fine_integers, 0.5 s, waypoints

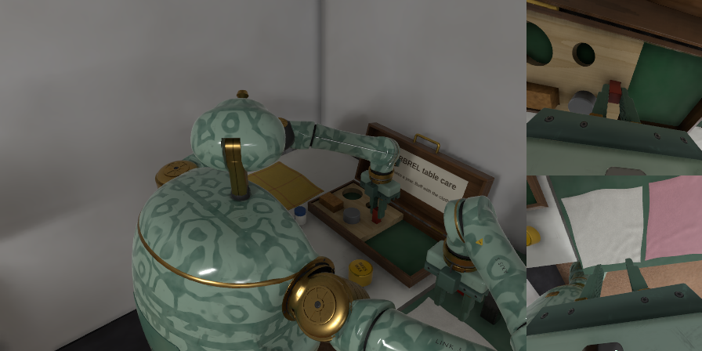R 314 -323 214, 0 -1 -100, 0 -100 1, 40. L 593 66 64, -1 0 -100, -9 -100 0, 19. Base. Camera -289 -575 923, 49 67 -56, 77 -63 -7
31407,-32321,21370,31359,-69,5,3996,59326,6647,6437,-31362,1489,162,1906,0,0,0

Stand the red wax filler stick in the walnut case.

31396,-32303,21383,31402,21,-31,3996,59273,6710,5013,-31331,1281,182,90,23,8,9
